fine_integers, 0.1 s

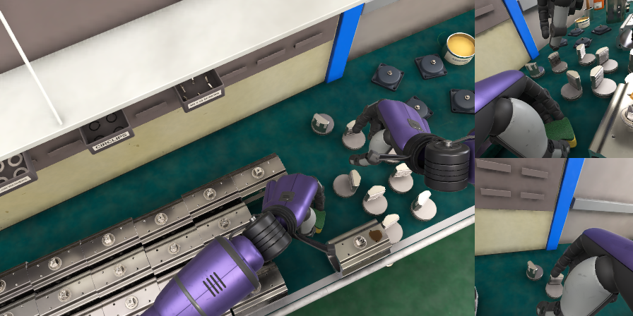R 768 -331 189, 27 26 -93, 76 -64 4, 39, tips 27 36 217, 27 128 219, 11 76 130, -17 70 115, -37 69 104. L 691 -156 40, -17 -24 -96, -76 64 -3, 44, tips 26 -44 218, 42 -113 220, 11 -114 220, -17 -71 113, -37 -69 102. Camera 420 196 1322, 38 -18 -91, -50 -87 -3
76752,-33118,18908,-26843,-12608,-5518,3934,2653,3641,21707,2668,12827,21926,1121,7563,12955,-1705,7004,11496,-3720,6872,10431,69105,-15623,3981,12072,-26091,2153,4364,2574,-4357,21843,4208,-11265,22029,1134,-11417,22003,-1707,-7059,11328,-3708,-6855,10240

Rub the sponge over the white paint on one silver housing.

76753,-33113,18910,-26844,-12617,-5505,3932,2642,3701,21707,2657,12785,21920,1118,7575,12982,-1719,6977,11459,-3673,6872,10430,69162,-15626,3591,12114,-26097,2189,2860,2597,-4956,21745,4084,-10955,21948,1116,-11061,21887,-1713,-7057,11340,-3653,-6862,10243
